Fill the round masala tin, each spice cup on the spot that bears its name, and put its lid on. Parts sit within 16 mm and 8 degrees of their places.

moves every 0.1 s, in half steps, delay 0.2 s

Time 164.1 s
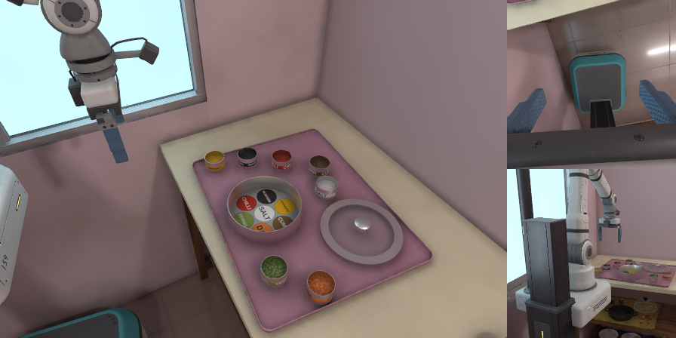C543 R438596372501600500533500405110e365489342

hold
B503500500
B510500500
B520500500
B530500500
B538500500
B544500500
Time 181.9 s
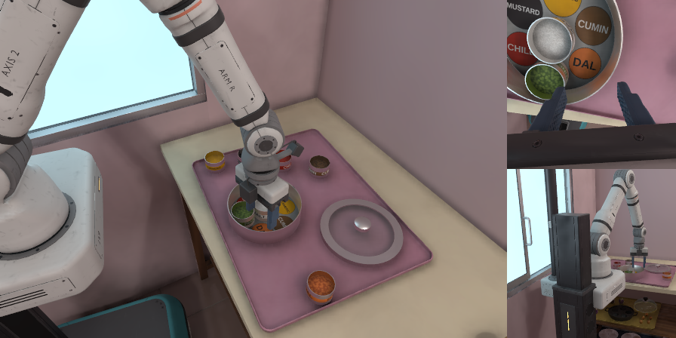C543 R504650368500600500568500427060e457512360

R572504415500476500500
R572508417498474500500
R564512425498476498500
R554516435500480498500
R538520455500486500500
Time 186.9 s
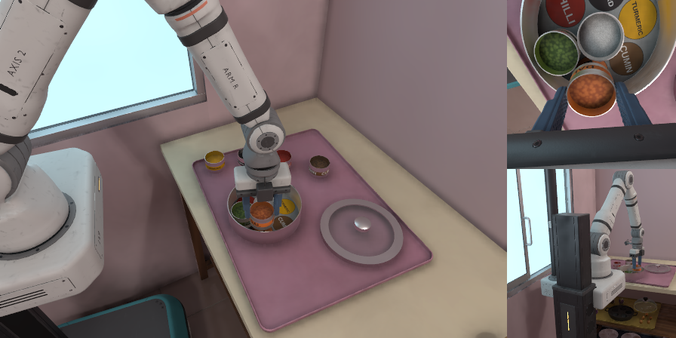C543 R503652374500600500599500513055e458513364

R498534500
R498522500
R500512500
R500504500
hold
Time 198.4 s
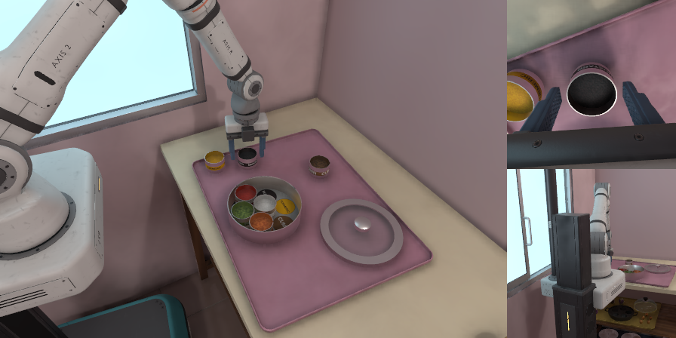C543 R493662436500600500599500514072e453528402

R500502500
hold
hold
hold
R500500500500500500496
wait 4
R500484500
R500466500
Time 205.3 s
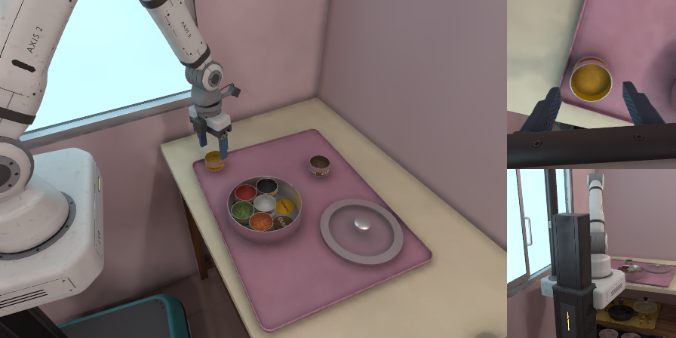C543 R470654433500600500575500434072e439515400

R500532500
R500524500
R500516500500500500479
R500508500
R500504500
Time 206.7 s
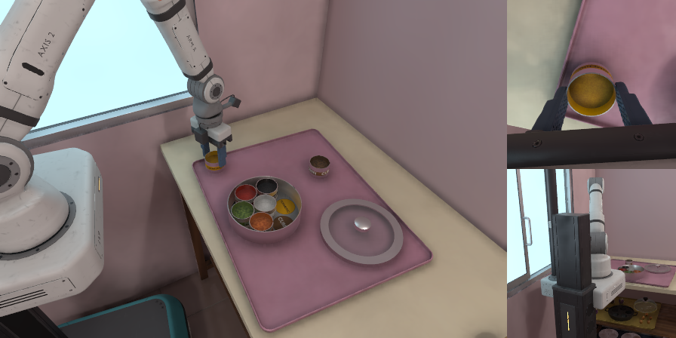C543 R470662433500600500575500434055e443520404

R515430485500510500500
R544438466500520500500
R568454444500528500500
R587470432500534500500
R592480429500534500500
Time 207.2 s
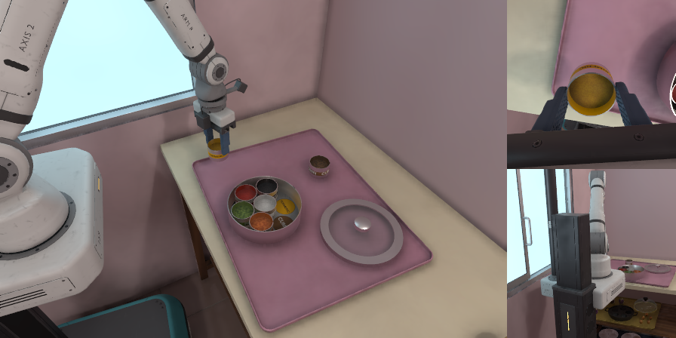C543 R476647428500600500568500426055e439511395

R592488427498536500500
R593494425498536500500
R593500425498534500500
R590504426500534498500
R585512432500532498500
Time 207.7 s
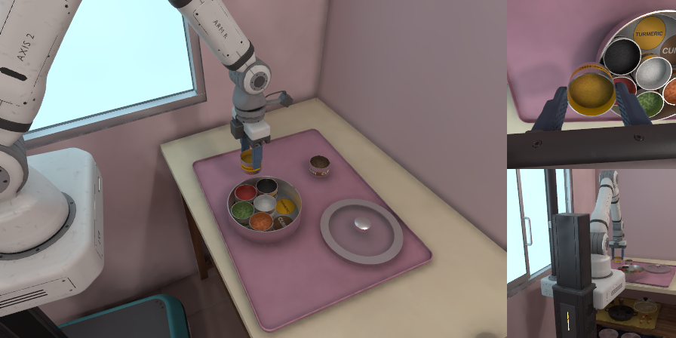C543 R499644410500600500542500409055e448512383

R575516440500528500500
R554522456498522500500
R532522474498516498500
R512514490
hold
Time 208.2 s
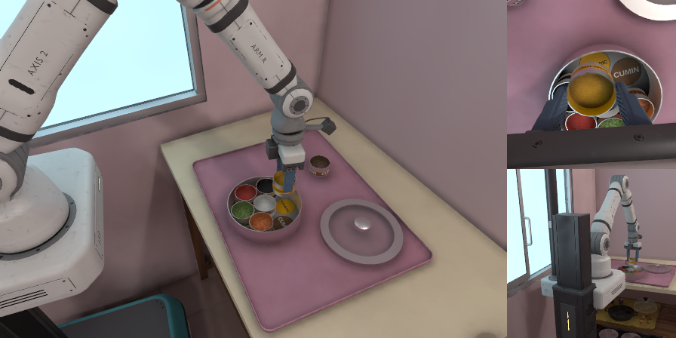C543 R517648395500600500519500402055e460518375

R500500500500500500500
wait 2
R500502500
R500508500
R500516500
R498524500
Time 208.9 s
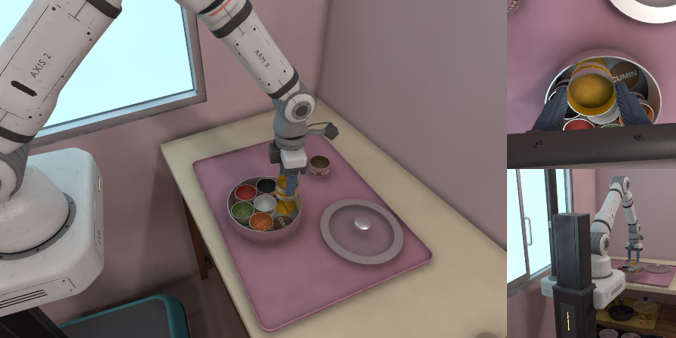C543 R518649394500600500517500401055e462520374

R498532502
R497540504
R500540502
R500534500
R500522500
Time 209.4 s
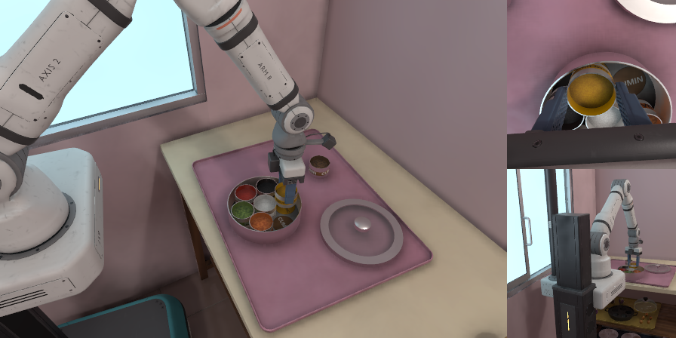C543 R518657394500600500517500401055e465524376

R498512500
R500504500
hold
hold
R500500500500500500510
R500500500500500500504
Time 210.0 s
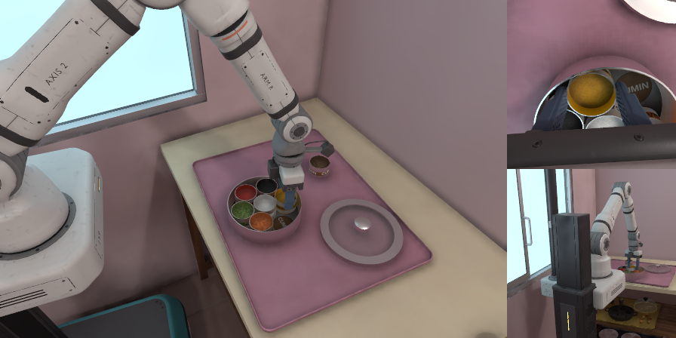C543 R518661394500600500517500401055e468527377

hold
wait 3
R500480500
R502462502500502500500
R515446517500512500500
R533448537500522500500
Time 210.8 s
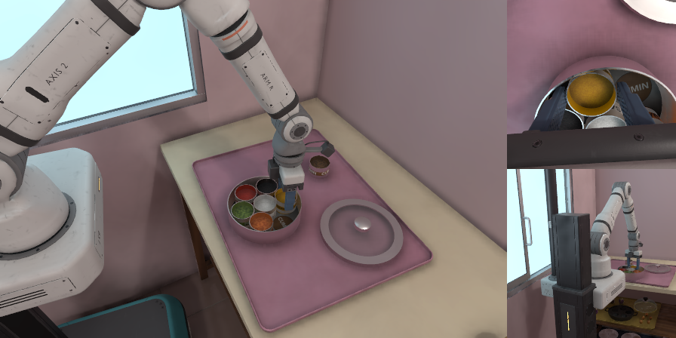C543 R518661395500600500517500401059e467527376

R555460562500530500500
R568476579500536500513
R574492586500538500500
R574502586500538500500
R570512579500534500500
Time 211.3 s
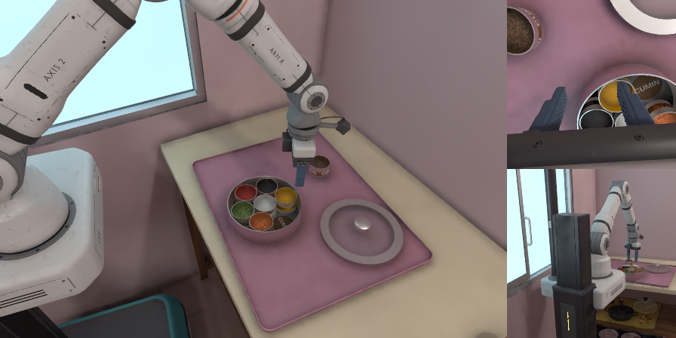C543 R528649406500600500497500400059e466527380

R561516570500530500500
R543522550500524498500
R525522529500516498500
R510514512500508498500
hold
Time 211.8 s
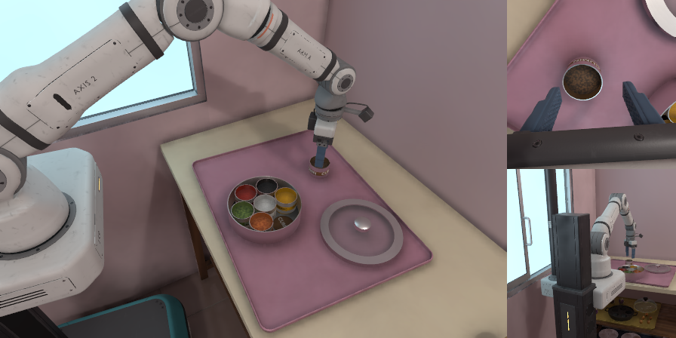C543 R544652424499600500469500405072e474545390

hold
hold
hold
R500514500
R498526500
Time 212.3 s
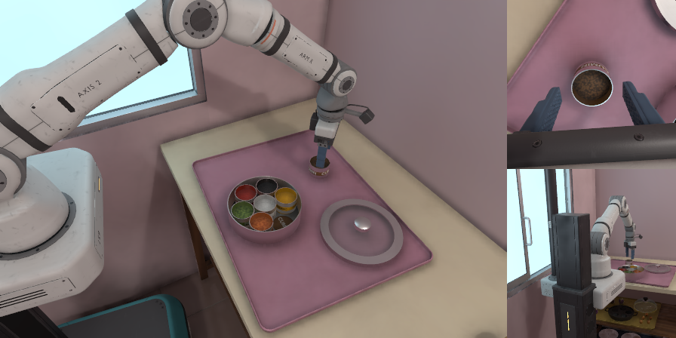C543 R545654426500600500465500406072e474547391

R498534500
R500530500
R500524498
R500516498
R500506500
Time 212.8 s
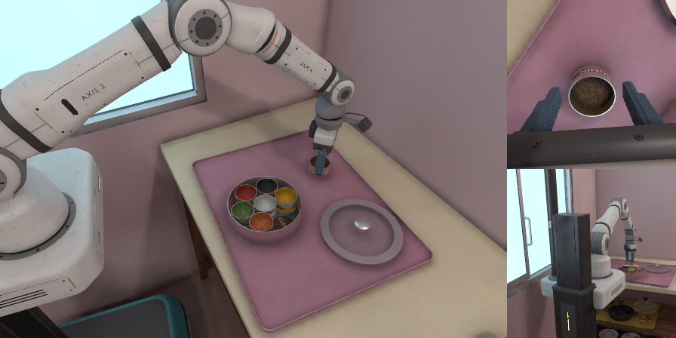C543 R545661426500600500465500406072e476551391

hold
R500500500500500500479
hold
R498502500
hold
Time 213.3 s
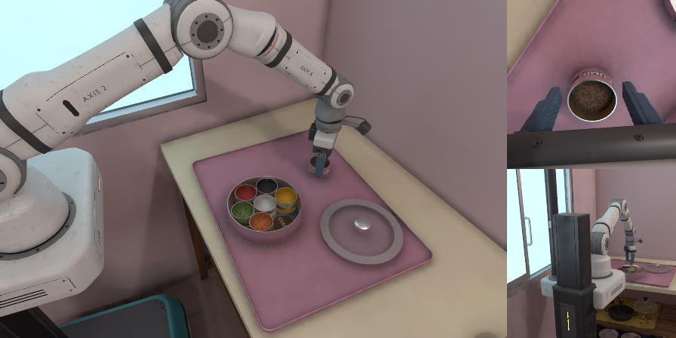C543 R545662426500600500465500406067e476552392

hold
R500500500
R500500500500500500496
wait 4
R500482500
R500462500
R499440496500502500500
R492432488500504500500
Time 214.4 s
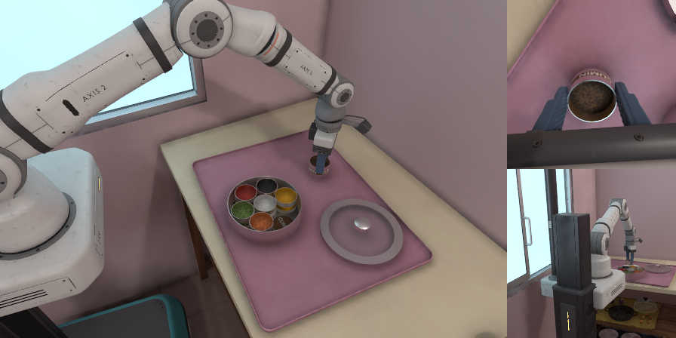C543 R545660426500600500465500406054e476552392

R479436463500508500500
R464448438500512500500
R452464417500514502500
R447476410500516502500
R443486407500516502500
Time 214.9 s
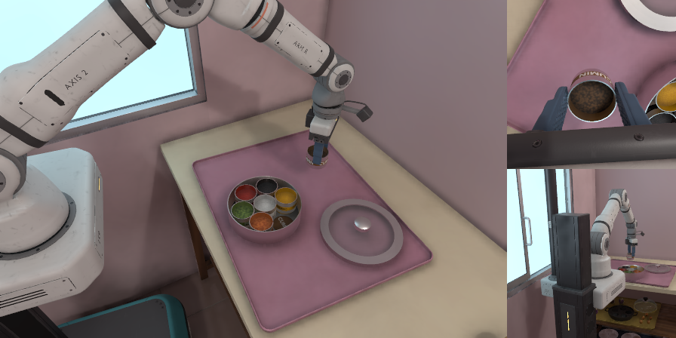C543 R540646417501600500459500409054e471537386

R444492405500516500500
R444498403500514500500
R446504405500514500500
R448512414500514502500
R455518428498512502500
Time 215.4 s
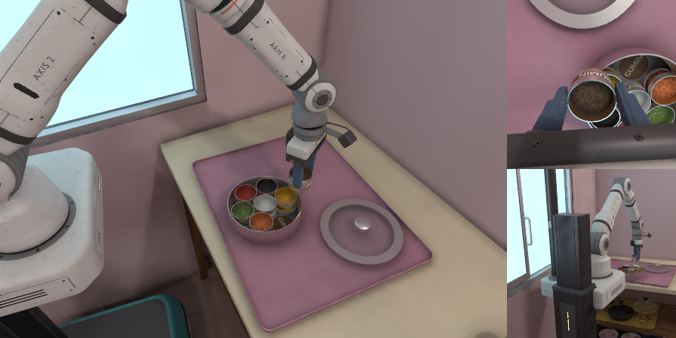C543 R526644393500600501447501415054e464522374

R470522449498510500500
R482520470
R493512486500504500500
hold
R500500500
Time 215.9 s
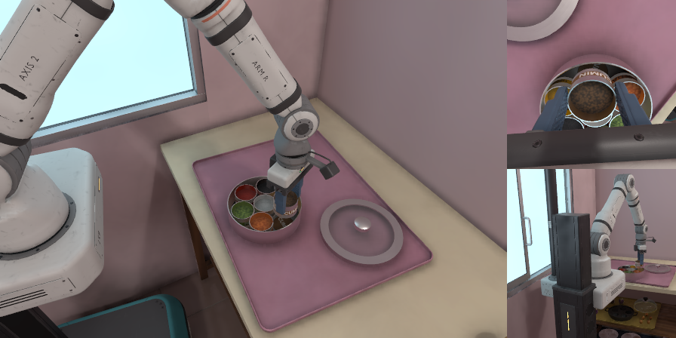C543 R518648379500600500440500420054e461517366

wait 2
R500504500
R500508500
R500516500
R500524500
R500534500
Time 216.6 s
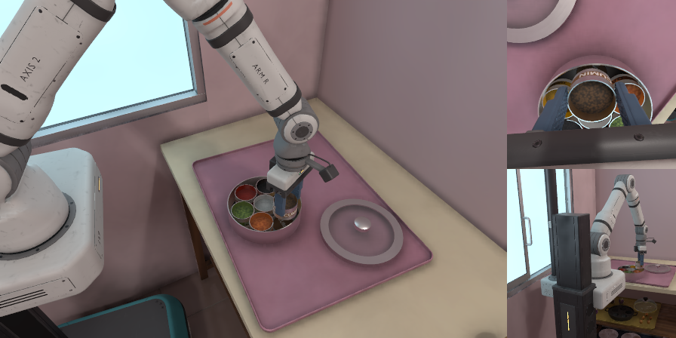C543 R518650378500600500440500420054e462518366

R500540500
R500540500
R500534500
R500522500
R500512500
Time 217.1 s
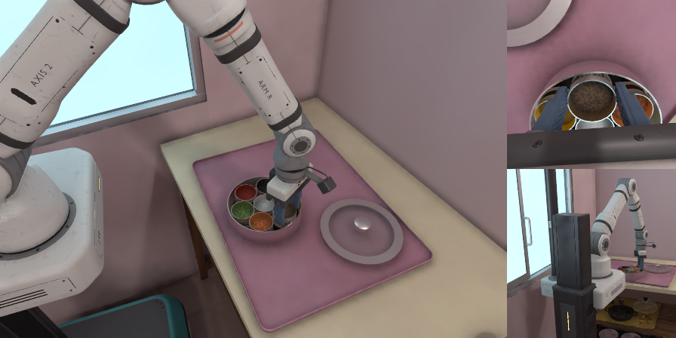C543 R518658379500600500440500420054e467523367

hold
hold
hold
R498500500500500500510
R498500500500500500505
hold
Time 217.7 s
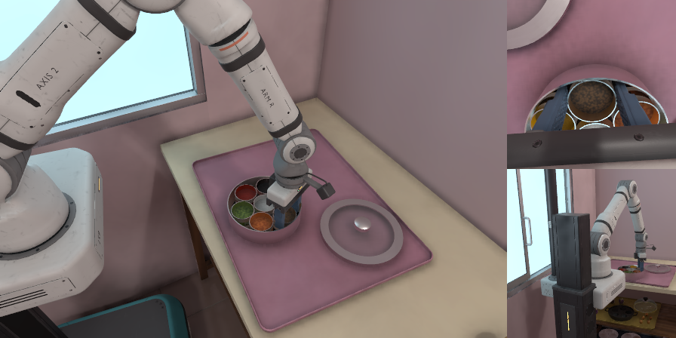C543 R518661379500600500440500420054e469525367

R500500500
hold
hold
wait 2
R500480500
R504458499
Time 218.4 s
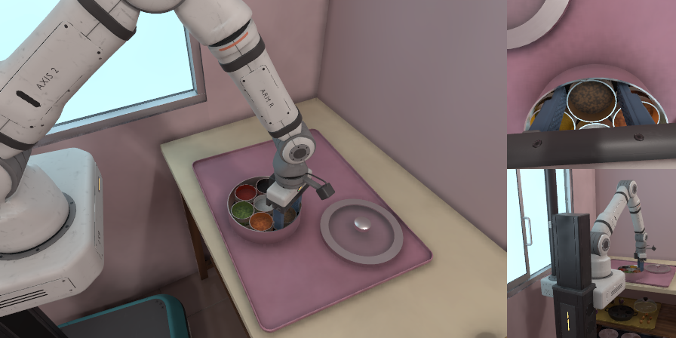C543 R518662379500600500440500420059e469525367

R529444498
R558448495
R589462492
R608478489
R618492489
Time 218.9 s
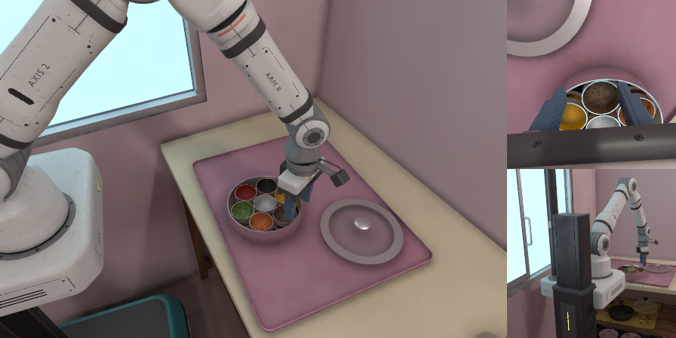C543 R526651378500600500440500420059e466522366

R620502492
R612510492
R600516492
R571522494
R544524497
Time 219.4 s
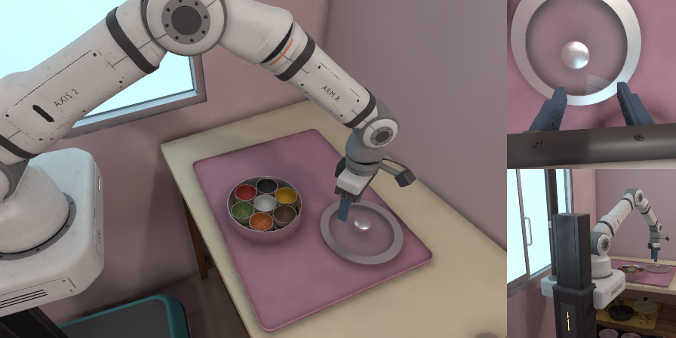C543 R555650376499600500440500420059e478537364

R518516500
hold
hold
hold
hold
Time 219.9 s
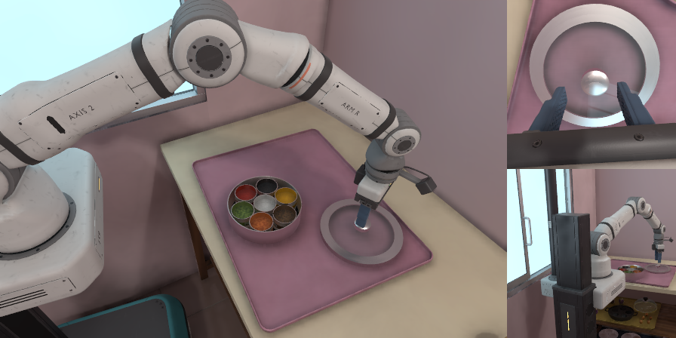C543 R563654375500600500440500420059e484549363

R495516497
R493532494
R493542494
R498538498
R498530500
R500520500500500500468
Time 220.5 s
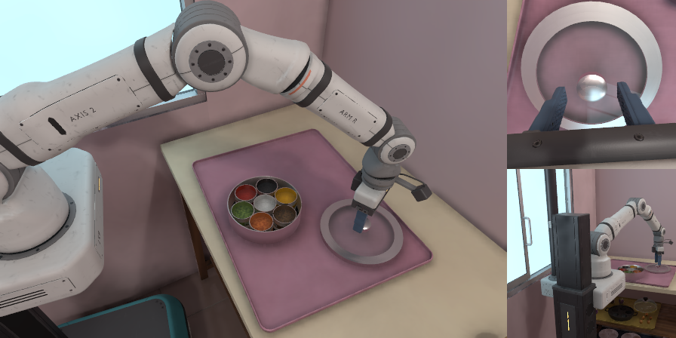C543 R562659374500600500440500420059e484551363

R500510500
R500504500
hold
hold
hold
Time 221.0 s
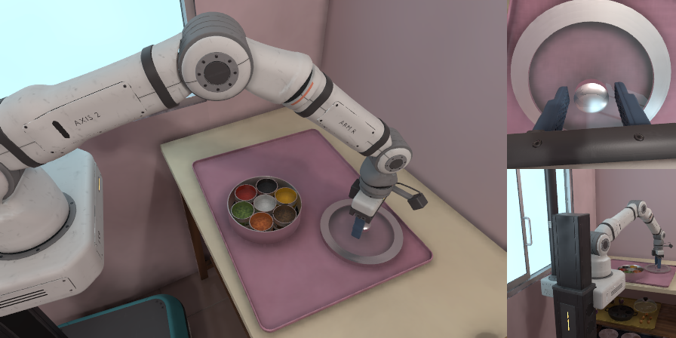C543 R562664374500600500440500420049e486554363

hold
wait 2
R500480500
R500458500
R498432502
R487424504
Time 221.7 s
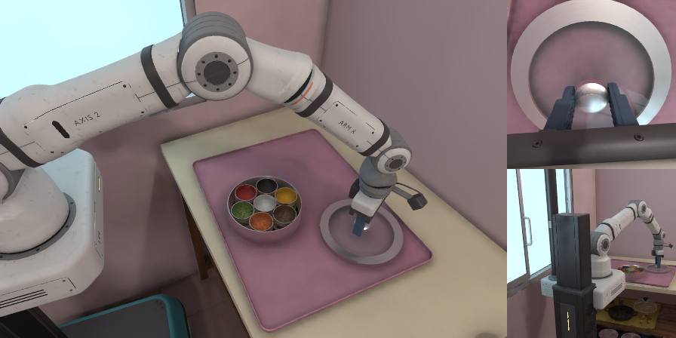C543 R562664374500600500440500420037e485553363

R459430510
R425446517
R399464524
R391476527
R386486528
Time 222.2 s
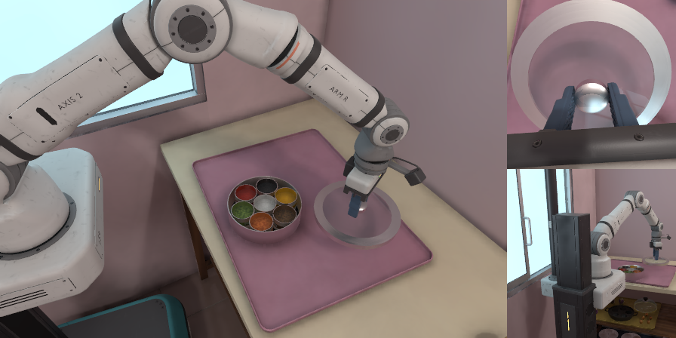C543 R554648376500600500440500420037e478538364

R386492528
R384496528
R386502528
R395510526
R408516522
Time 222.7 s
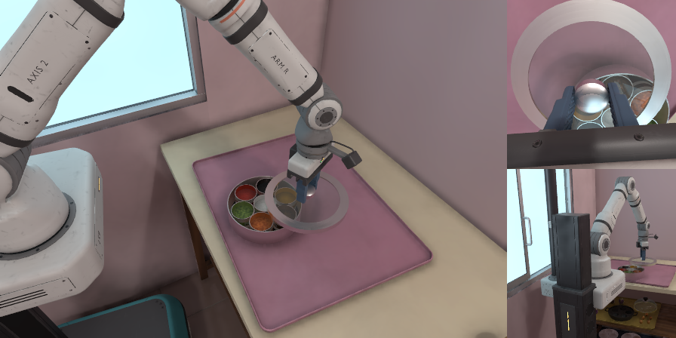C543 R526645383500600500440500420037e463519368

R434520515
R461520511
R483514505
hold
hold
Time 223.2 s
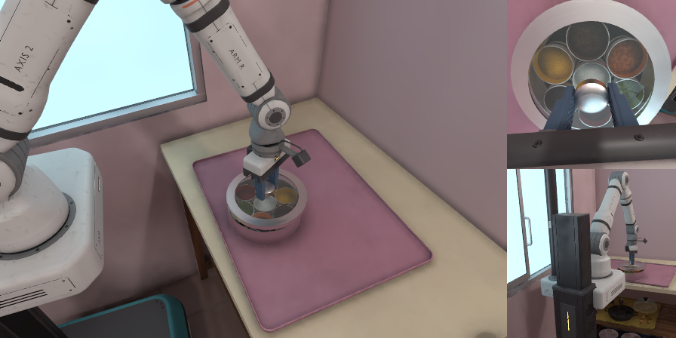C543 R505649388500600500440500420037e456514371

hold
R500504500
R500510500
R500514500
R500516500
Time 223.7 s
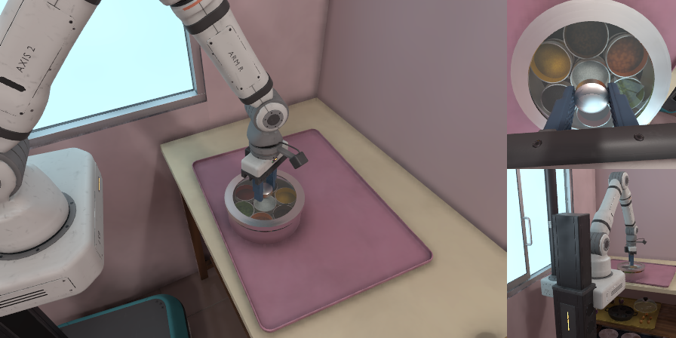C543 R505650388500600500440500420037e457514372

R500516500
R500514500
R500514500
R500514500
R500514500
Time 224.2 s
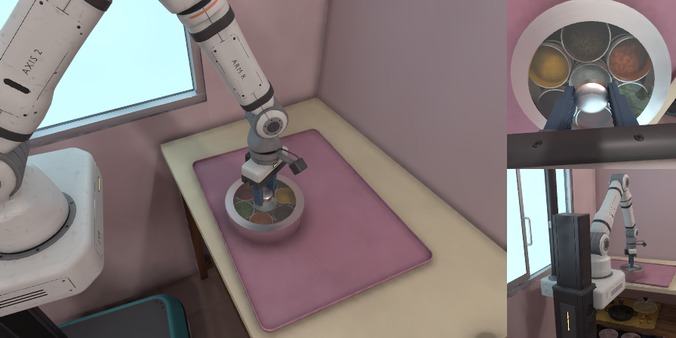C543 R505654388500600500440500420037e459517373

R500512500
hold
hold
R500506500
R500502500500500500511
hold
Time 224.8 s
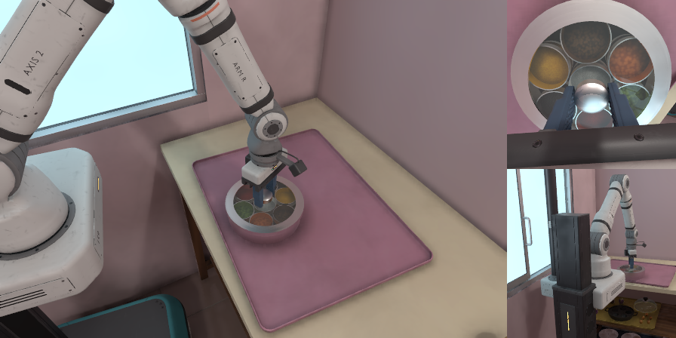C543 R505655388500600500440500420037e460517373

hold
hold
R498496500500500500532
R498482500
R500462500
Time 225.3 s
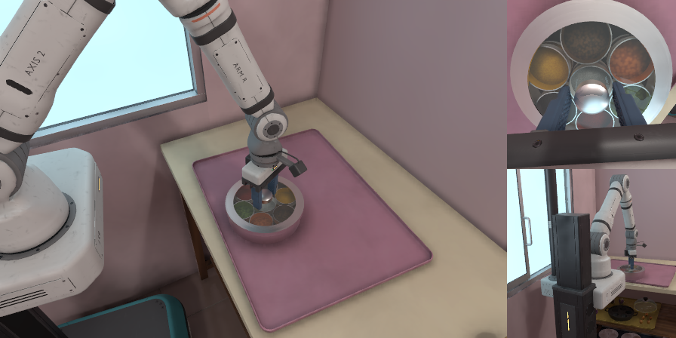C543 R505656388500600500440500420052e460518373

R502434500
R500414500
R500402500
R500406500
R500424500
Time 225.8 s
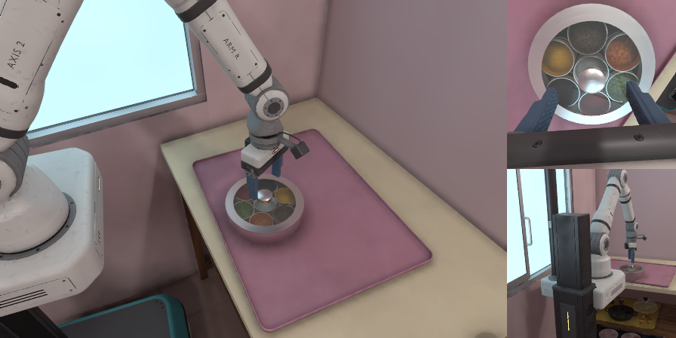C543 R505641388500600500440500420080e453511371

R500448500
R500474500
hold
hold
R500500500
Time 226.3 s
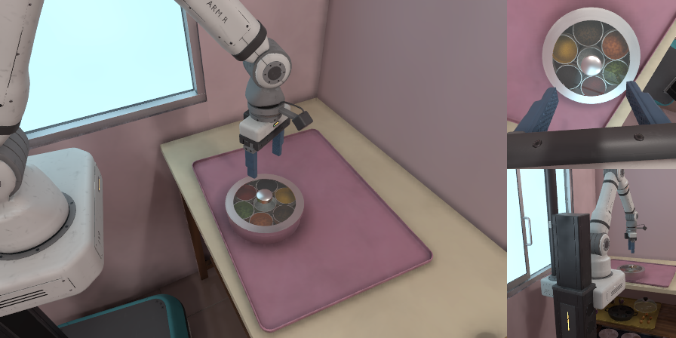C543 R505627388500600500440500420080e442503367

hold
hold
hold
hold
hold
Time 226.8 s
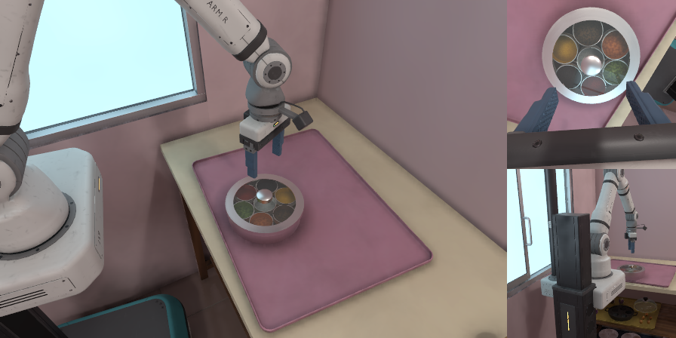C543 R505627388500600500440500420080e442503367

hold
hold
hold
hold
hold
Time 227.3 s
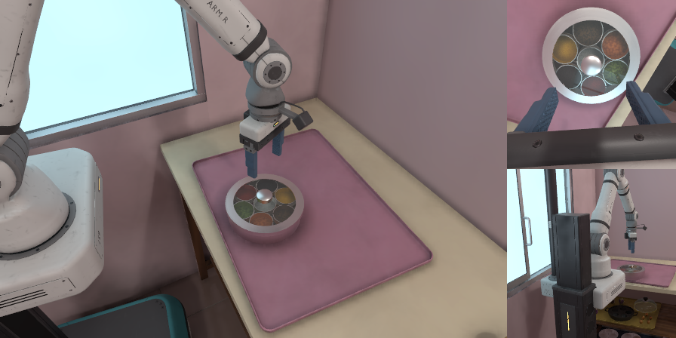C543 R505627388500600500440500420080e442503367

done
